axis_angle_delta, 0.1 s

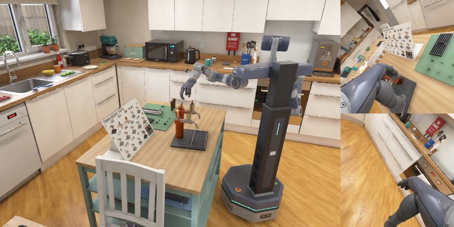R 330 -404 112, 0 0 -100, 100 0 0, 96, tips 15 -12 123, 21 106 124, 4 106 125, -13 107 122, -28 104 102. L 126 610 262, 0 0 -100, 48 -88 0, 47, tips 15 -15 125, 23 -78 125, 7 -78 126, -10 -41 66, -22 -39 59. Base. Camera -1458 1060 877, 89 -18 -42, -21 -98 0

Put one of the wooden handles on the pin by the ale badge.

right position: 0.0 0.0 0.0
left position: 4.9 0.6 -1.7; rotation: -0.04 -0.14 -0.99 1.7; thumb: 0.0 0.0 0.0; index: 0.0 0.0 0.0; ring: 0.0 0.0 0.0; little: 0.0 0.0 0.0
base: 0.0 0.0 0.0
